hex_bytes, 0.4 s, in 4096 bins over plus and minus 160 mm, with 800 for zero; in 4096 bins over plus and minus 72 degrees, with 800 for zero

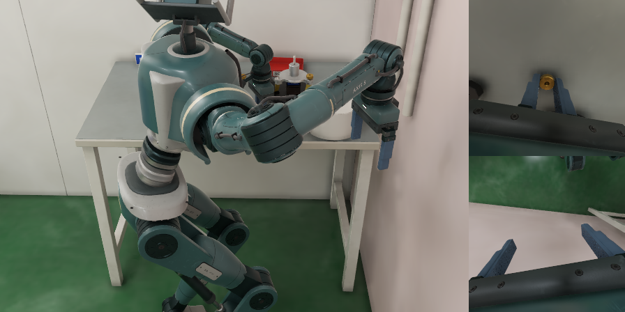R 275 662 971, 0 100 0, -29 0 96, 110. L 72 953 1632, 0 100 0, -36 0 93, 24. Base. Camera 977, -1 57 82, 100 2 0

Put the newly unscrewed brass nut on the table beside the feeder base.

8008008008008008000007FB7FF844800800810E08800800800
